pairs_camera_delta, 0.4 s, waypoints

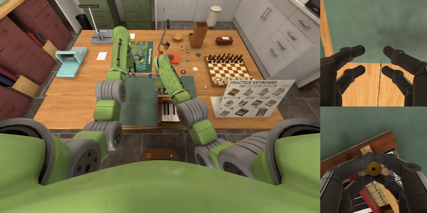R 9 -114 785, 0 45 89, 39 -82 41, 0, tips 19 -5 146, 18 6 146, -18 7 145, -18 -5 146. L -198 -237 759, -1 45 89, 1 89 -45, 27, tips 18 22 147, 18 -21 147, -18 -21 147, -18 22 147. Base. Head 0 63. Camera 1570, 0 -45 -89

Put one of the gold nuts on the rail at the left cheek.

R: position x=-10 y=+18 z=+9 rotation rx=+0.0 ry=-1.4 rz=-2.7 thumb thumb_x=+0 thumb_y=+8 thumb_z=-4 index index_x=+0 index_y=-12 index_z=-6 middle middle_x=+0 middle_y=-11 middle_z=-5 ring ring_x=+0 ring_y=+11 ring_z=-5 | L: position x=+0 y=+1 z=-1 rotation rx=+0.1 ry=-0.1 rz=+0.0 grip=+1 thumb thumb_x=+0 thumb_y=+0 thumb_z=+0 index index_x=+0 index_y=+0 index_z=+0 middle middle_x=+0 middle_y=+1 middle_z=+0 ring ring_x=+0 ring_y=+1 ring_z=+0 | base forward=+0 left=+0 turn_left=+0.0 | head pan=+0.0 tilt=-0.2
